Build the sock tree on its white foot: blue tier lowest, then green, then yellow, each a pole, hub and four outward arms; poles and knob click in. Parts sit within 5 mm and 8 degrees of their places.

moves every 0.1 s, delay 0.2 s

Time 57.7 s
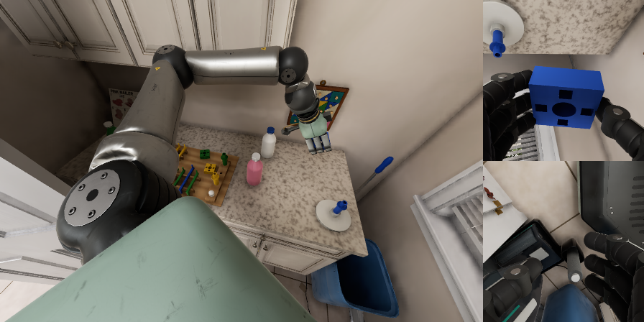C548 R561778176500600500428500570040t500470645i523528646m500528646r477528646e581632175 L573596358557581517511472595053t500536644i523466647m500466647r477466647e457538360 E545548

L540495463503521503500
L540496464503521504500
L539500465503521504500
L534506468502520505500e545494484
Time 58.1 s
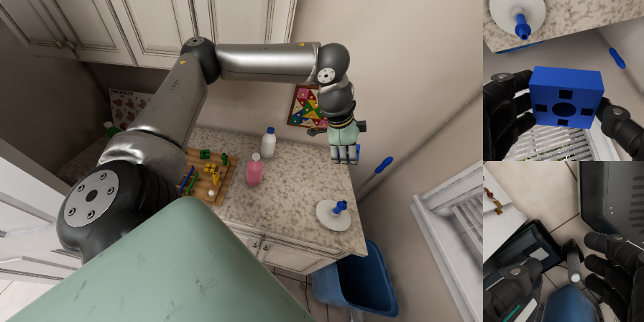C548 R561778176500600500428499570040t500470645i523528646m500528646r477528646e581632175 L588594344556582505537469587053t500536644i523466647m500466647r477466647e475534358 E545548

L530516472501519507500e546497481
L525529477500517509500e547504479
L520541482498515512500
L515547488497513514500
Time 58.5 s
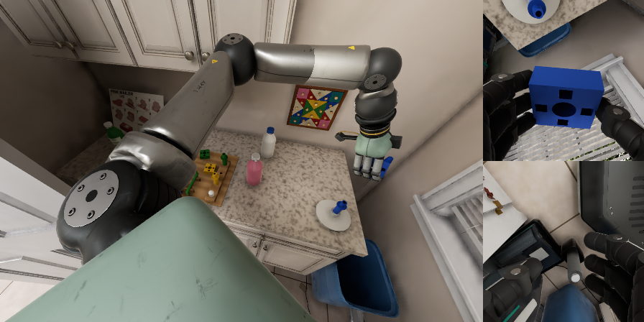C548 R561778176500600500428499570040t500470645i523528646m500528646r477528646e581632175 L605599329546588490567472569053t500536644i523466647m500466647r477466647e496531351 E545548

L510550492496510514500
L507552494496508513500
L504549497497505510500
L501548498498504507500
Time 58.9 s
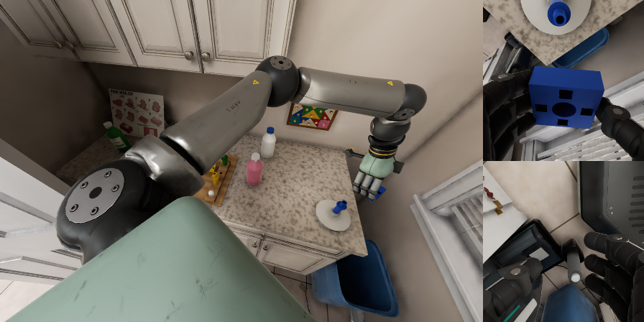C548 R560778176499600500428499570040t500470645i523528646m500528646r477528646e580632175 L611621324524595478583492555053t500536644i523466647m500466647r477466647e517538339 E545548

L499539500499502504500
L498526500
L497515500
hold
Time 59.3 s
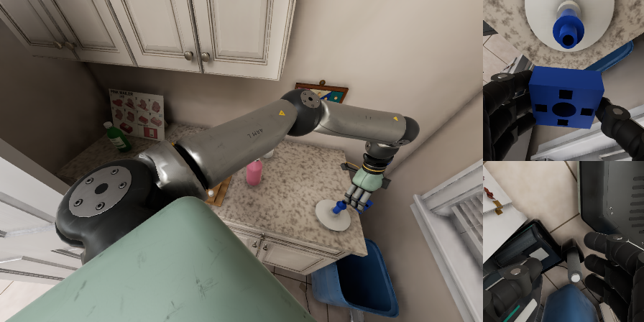C548 R560778176499600500428499570040t500470645i523528646m500528646r477528646e580632176 L612640323513596474586502551053t500536644i523466647m500466647r477466647e530549328 E545548

hold
L499498500
hold
hold
